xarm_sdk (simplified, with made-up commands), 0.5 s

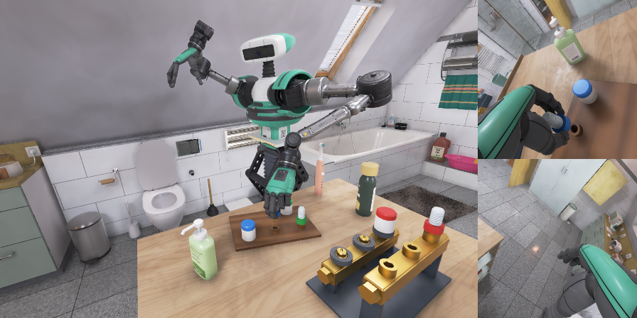R 429 32 1396, 0 0 -100, 100 0 0, 96, tips 15 -12 123, 21 106 124, 4 106 125, -13 107 122, -28 104 102. L 329 488 1002, 1 -1 -100, -86 -51 0, 24, tips 15 -26 124, 24 -65 125, 6 -65 125, -10 -43 56, -22 -42 51. Base. Camera 678 972 1393, -41 -85 -34, -89 46 -7
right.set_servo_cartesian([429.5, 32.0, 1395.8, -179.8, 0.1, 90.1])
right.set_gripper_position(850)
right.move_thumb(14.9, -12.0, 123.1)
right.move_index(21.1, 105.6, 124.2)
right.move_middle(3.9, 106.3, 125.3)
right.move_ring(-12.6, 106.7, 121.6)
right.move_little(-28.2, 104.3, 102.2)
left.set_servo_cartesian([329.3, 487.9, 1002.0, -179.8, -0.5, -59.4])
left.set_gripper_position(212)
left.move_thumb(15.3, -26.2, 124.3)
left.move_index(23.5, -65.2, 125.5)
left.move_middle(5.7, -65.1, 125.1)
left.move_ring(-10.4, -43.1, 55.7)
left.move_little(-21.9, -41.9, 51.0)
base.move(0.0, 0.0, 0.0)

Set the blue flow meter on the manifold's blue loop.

right.set_servo_cartesian([429.2, 31.6, 1395.8, -179.9, 0.1, 90.1])
left.set_servo_cartesian([318.1, 519.6, 1100.0, -180.2, -0.7, -23.5])
left.set_gripper_position(82)
left.move_thumb(16.3, -39.8, 121.2)
left.move_index(22.4, -56.2, 122.5)
left.move_middle(5.6, -58.0, 122.1)
left.move_ring(-10.6, -43.5, 55.4)
left.move_little(-21.2, -41.0, 51.7)
base.move(0.1, 0.1, 0.0)
